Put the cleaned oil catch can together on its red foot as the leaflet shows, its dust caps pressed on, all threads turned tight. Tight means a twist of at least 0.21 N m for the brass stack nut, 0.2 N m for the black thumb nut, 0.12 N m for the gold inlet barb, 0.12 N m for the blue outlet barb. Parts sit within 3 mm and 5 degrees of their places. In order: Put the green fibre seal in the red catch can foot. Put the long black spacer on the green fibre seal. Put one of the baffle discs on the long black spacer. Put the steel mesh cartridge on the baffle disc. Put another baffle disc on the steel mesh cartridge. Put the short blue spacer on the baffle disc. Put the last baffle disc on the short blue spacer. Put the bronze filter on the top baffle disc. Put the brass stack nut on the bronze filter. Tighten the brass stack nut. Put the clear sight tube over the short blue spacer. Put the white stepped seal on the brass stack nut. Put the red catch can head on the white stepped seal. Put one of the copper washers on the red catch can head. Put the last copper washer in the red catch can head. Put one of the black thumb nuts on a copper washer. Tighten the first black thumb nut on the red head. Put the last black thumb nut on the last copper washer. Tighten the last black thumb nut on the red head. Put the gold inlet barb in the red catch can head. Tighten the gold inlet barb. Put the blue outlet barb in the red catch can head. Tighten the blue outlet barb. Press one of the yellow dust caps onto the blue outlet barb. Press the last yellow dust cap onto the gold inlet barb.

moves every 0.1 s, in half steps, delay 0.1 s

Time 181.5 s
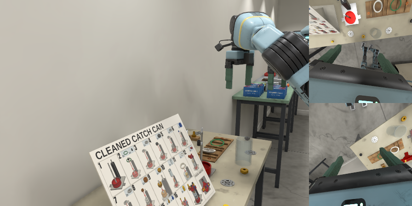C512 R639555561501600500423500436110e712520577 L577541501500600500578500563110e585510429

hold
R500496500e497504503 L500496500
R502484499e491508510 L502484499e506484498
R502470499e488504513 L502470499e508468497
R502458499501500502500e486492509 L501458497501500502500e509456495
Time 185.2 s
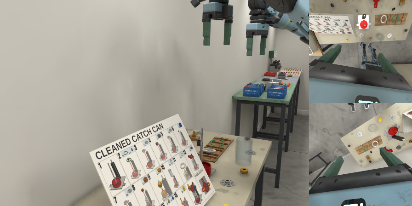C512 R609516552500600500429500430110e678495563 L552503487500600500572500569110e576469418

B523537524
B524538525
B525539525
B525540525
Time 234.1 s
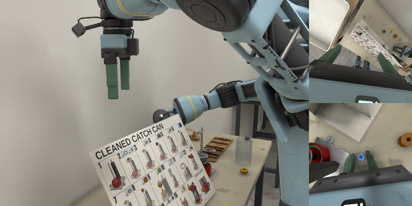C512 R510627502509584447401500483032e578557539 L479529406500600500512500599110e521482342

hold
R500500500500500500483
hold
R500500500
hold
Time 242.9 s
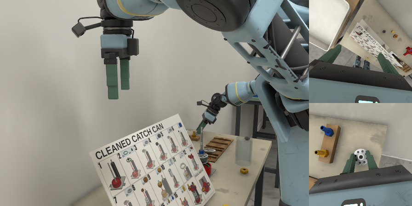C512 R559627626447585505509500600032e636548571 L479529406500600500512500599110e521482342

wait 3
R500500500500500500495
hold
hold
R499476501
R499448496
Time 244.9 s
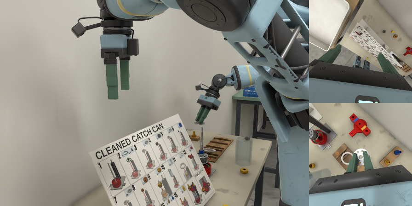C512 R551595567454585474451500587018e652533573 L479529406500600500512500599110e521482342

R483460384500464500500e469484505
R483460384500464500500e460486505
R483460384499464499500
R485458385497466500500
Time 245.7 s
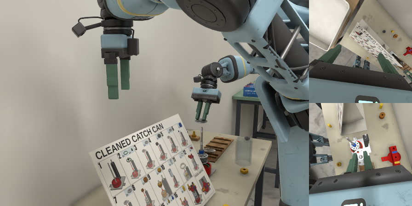C512 R545578518474585455414501551018e633528573 L479529406500600500512500599110e521482342

R491478418500474500500
R493494443499482501500
R497516470
R499528490
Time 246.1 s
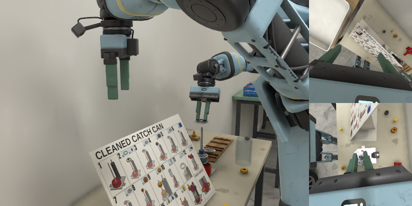C512 R543575502482585450406501535018e620525571 L479529406500600500512500599110e521482342

R500530500500500500500
R500524500
R500512500
hold
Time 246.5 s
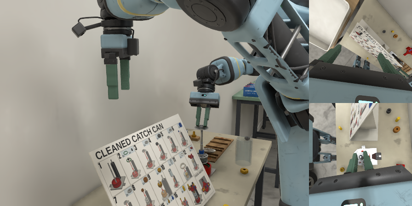C512 R543580502482585450406501535018e618527571 L479529406500600500512500599110e521482342

hold
R500520500
R500540500
R500554500
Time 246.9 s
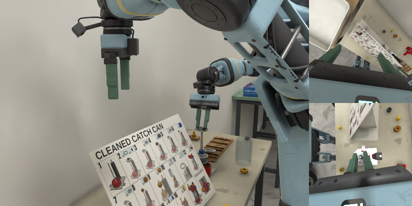C512 R543582502482585450406501535018e618528571 L479529406500600500512500599110e521482342

R499558501
R500562500e493522498
R500562500500500500500e493520498
R500556500
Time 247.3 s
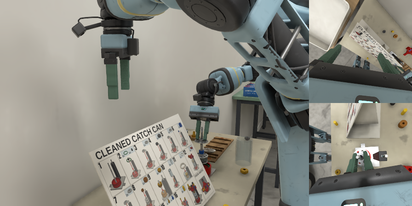C512 R543594502482584450406501535018e618533570 L479529406500600500512500599110e521482342

R497556500
R497522500
hold
hold
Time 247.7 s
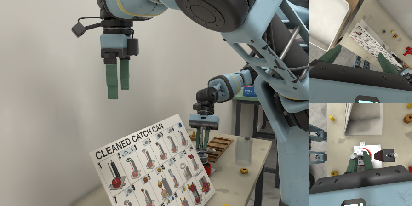C512 R544603502482585450406501535018e617537570 L479529406500600500512500599110e521482342

hold
hold
hold
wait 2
R499500501500500500514
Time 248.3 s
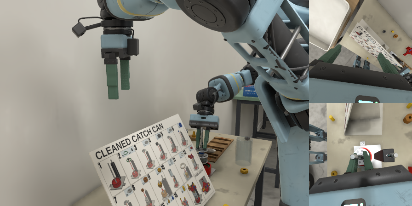C512 R544603502482585450406501535018e617537570 L479529406500600500512500599110e521482342

hold
hold
hold
hold
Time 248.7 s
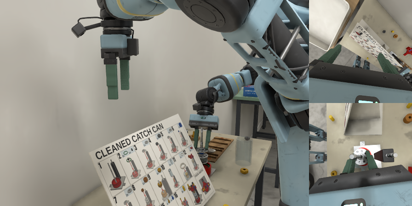C512 R543603502482585450406501535032e617537570 L479529406500600500512500599110e521482342

hold
hold
R499474499
R500444497
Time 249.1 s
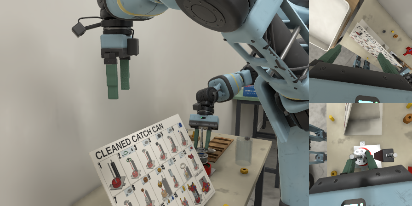C512 R543602502482585450406501535032e617537570 L479529406500600500512500599110e521482342

R499412499
R490396498500502500503
R458412493500504500500
R423448488500508500503e435472479
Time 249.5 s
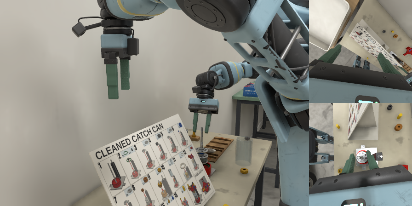C512 R541583502481585451407501536035e617530571 L479529406500600500512500599110e521482342

R397498485500512500500e417492468
R389534484500512500500e412514460
R387554486500512500500e412528454
R389558487499514501505e415532448
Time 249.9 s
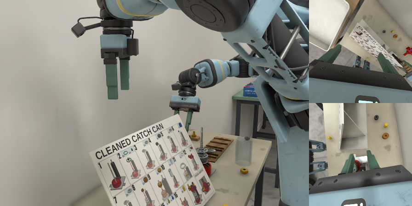C512 R520584498478585452410501543038e601528564 L479529406500600500512500599110e521482342

R387558486500514503500
R387556486501514501503
R386560484501514501500
R390560486501512501500
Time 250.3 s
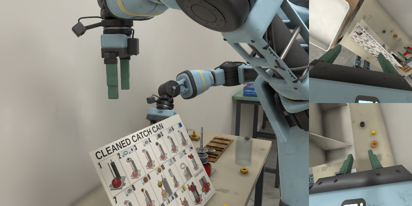C512 R496596495474585454414502552046e583535551 L479529406500600500512500599110e521482342

R407568489501510501500
R425576494501510501500
R455576496
R482564498501502501503
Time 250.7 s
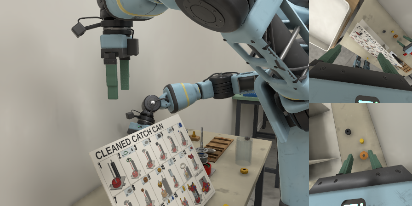C512 R478610492471585456418501558046e569545532 L479529406500600500512500599110e521482342

R497542503
R500518503
hold
hold
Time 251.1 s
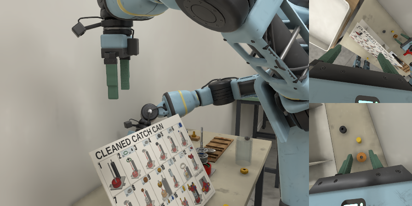C512 R477617492470585457418501558049e568551526 L479529406500600500512500599110e521482342

hold
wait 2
R503516500
R503532500
R504538499
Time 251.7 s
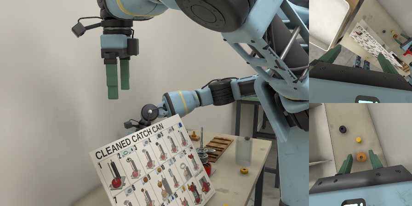C512 R477618492470585457418500558049e568551526 L479529406500600500512500599110e521482342

R501532499
R501530501
R500526500
R500514500
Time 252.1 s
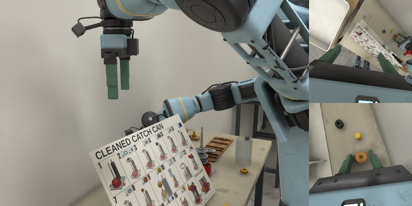C512 R477625492470585457418501558049e568556522 L479529406500600500512500599110e521482342

hold
R499500501500502500500
R500500500500502500481
hold
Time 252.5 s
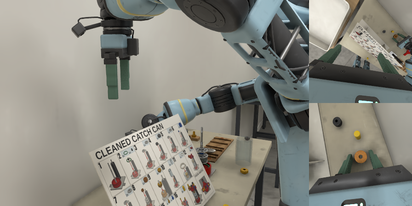C512 R477627492470585457419501558049e567557521 L479529406500600500512500599110e521482342

hold
hold
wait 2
R507474496
R517446489
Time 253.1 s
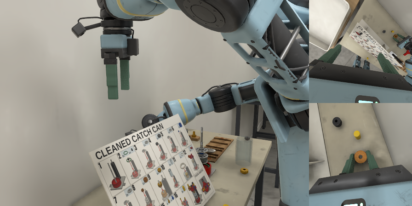C512 R477627492470585457419501558034e568557522 L479529406500600500512500599110e521482342

R529418487
R541402483499498499500
R558398489499494499500
R575404498500492500500e546430578
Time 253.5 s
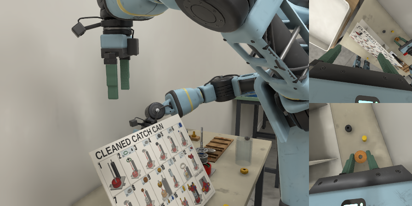C512 R483612490470585457419500558034e572547535 L479529406500600500512500599110e521482342

R592420509499490499500e559438579
R601434520499488499500
R605442524499486499500
R607440525499484499500
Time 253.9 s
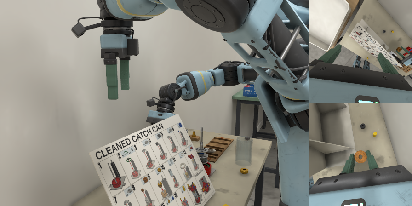C512 R501595491472585455415500553034e584534552 L479529406500600500512500599110e521482342

R607442525499484499500
R607444525499484499500
R607444525500486500500
R600450524500486500500
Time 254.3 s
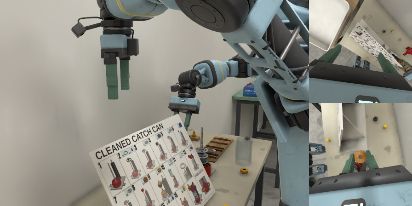C512 R524582497477585452410500543034e602528565 L479529406500600500512500599110e521482342

R583464521500488497500e570482524
R562484516500490497500e552490514
R532506508e530502508
R511526503e508512503
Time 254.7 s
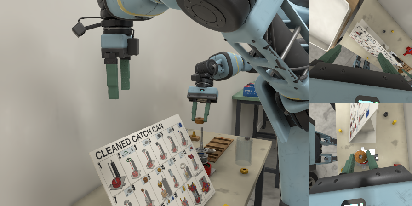C512 R542574501482585451407501536034e617524570 L479529406500600500512500599110e521482342

R501532501e499514501
R499524501
hold
R500504500
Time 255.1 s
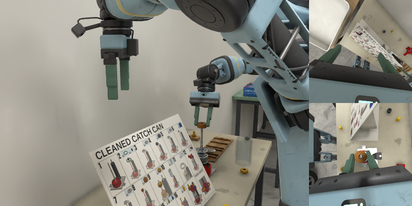C512 R543580502482585451406501535034e618526571 L479529406500600500512500599110e521482342

hold
hold
R500524500
R500548500
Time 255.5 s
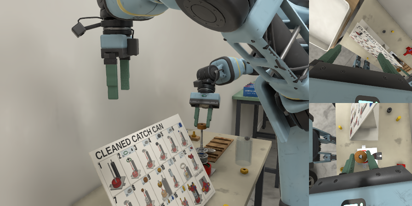C512 R543581502482585451406501535034e618527571 L479529406500600500512500599110e521482342

R500568500
R499572501
R499566499
R500554500e494518497
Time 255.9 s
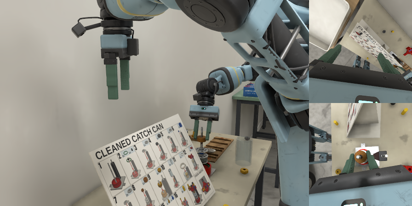C512 R543593502482585450406501535034e617533570 L479529406500600500512500599110e521482342

R500530500
hold
hold
hold
R500500500500500500514
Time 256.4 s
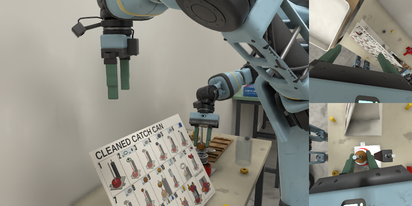C512 R543600502482585451406501535034e617535570 L479529406500600500512500599110e521482342

hold
hold
hold
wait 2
R508488523
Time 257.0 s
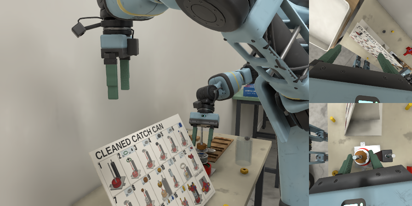C512 R543600502482585451406501535048e617535570 L479529406500600500512500599110e521482342

R520476542
R544468541
R569472520
R577486477
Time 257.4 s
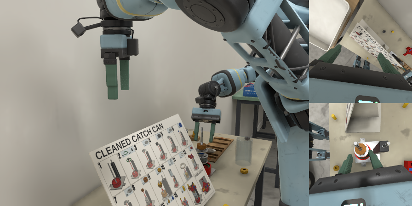C512 R548596508482585451406501535048e624534572 L479529406500600500512500599110e521482342

R571506438
R547528442
R523538469e496512498
R506526492e494506500
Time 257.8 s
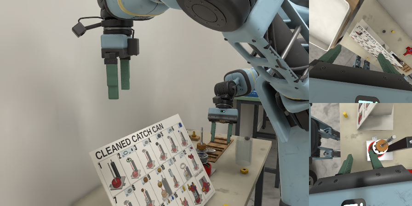C512 R562597500482585451406500535048e632534573 L479529406500600500512500599110e521482342

R501508499e499500501
hold
R500500500
B499500500
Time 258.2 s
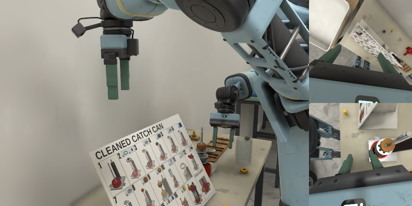C512 R563600499482585451406501535048e632535573 L479529406500600500512500599110e521482342

B490501500
B475502500
B461503500
B454503501
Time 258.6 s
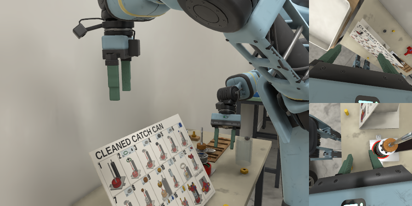C512 R564601498483585450406501535048e635535571 L480530405500600500512500599110e524482340

B457503501
B469502500
B487501500
hold
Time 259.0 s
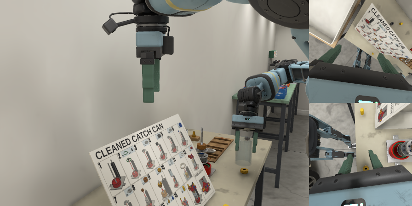C512 R583600486482585451406500535048e650535561 L499528392499600500512500599110e539482330

R491502505
hold
hold
hold
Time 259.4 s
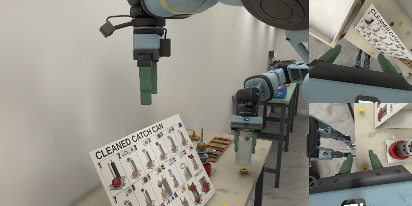C512 R581600487483585451406501535048e650535561 L497529394500600500511500599110e539482330

hold
hold
hold
hold
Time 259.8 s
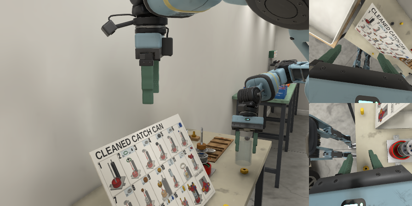C512 R581600486482585451406501535048e650535561 L497529393500600500511500599110e539482330

R508512512513480496500
R513528526527460494496
R516538537538444494500
R519542543545436496494
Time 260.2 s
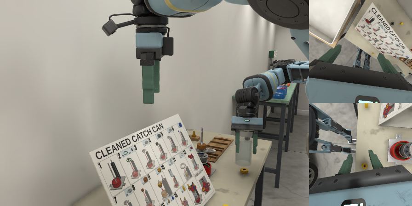C512 R583603489491590457402500521048e646535560 L498529393500600500511500599110e539482330

R517542547549432503500e445486489
R514542547548434507500e454488489
R510542537537450510500e469500491
R505540523524466508500
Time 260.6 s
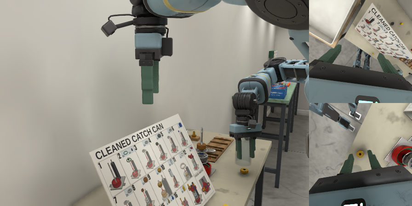C512 R586611497503599485402500479042e635533558 L497529393500600500511500599110e539482330

R503526511511484503500
hold
hold
R501500499500500500500
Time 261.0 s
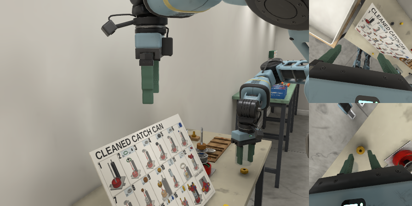C512 R587618502501600500409501458042e633534557 L497529393500600500512500599110e539482330

R500504500
R500516500
R499530501
R500536500
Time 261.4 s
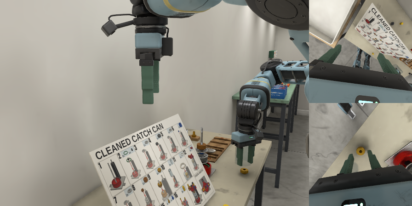C512 R587620502501600500409501458042e632535557 L497529393500600500511500599110e539482330

R500534500
R500530500 L500500500
R500526500
R500516500
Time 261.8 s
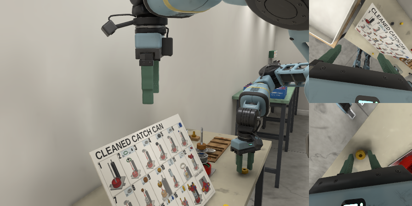C512 R587626502501600500409501458042e631539557 L497529393500600500511500599110e539482330

hold
hold
R500498500500500500480
hold
hold
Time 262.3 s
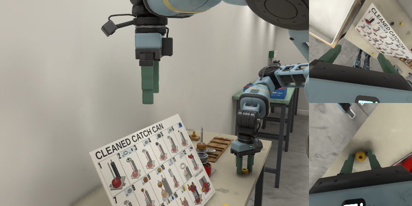C512 R587628502501600500409501458036e631540556 L497529393500600500511500599110e539482330

hold
hold
R500500500500500500493
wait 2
R500474500
R500446500
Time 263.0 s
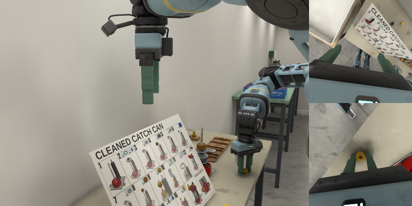C512 R587628502501600500409501458029e631540556 L497529393500600500511500599110e539482330

R499414499e513450507
R496394498500496500500e511438506
R479386501500480500500e504434502
R460392502500462500500e489440494
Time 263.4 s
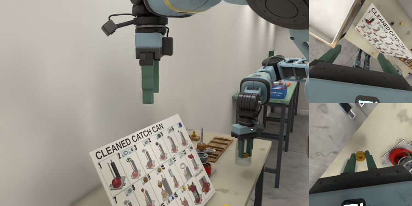C512 R586608502500600500410500456029e634530558 L497529393500600500511500599110e539482330

R435406501501438499500e466448485
R415420503501420499500e451458477
R404432503500410500500e444466473
R402440502500406500500e441474470
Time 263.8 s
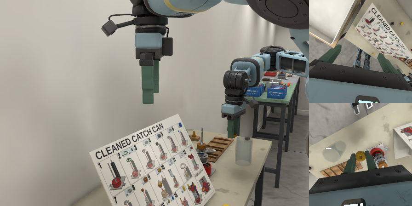C512 R571589502501600500441501419029e628519555 L497529393500600500511500599110e539482330

R401442503500404500500e439480467
R402444504500404500500e440484463
R421460503500420500500e450492467
R438478501501438501500e461498473
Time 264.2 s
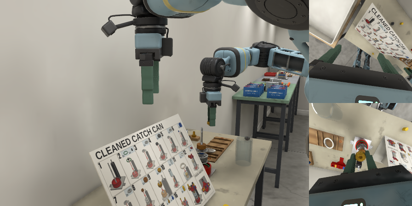C512 R551577503501600500506500400029e615515548 L497529393500600500511500599110e539482330

R466506502501466501500e478508485
R487524501e492514497
R499530501499498501500e499514501
R503528500
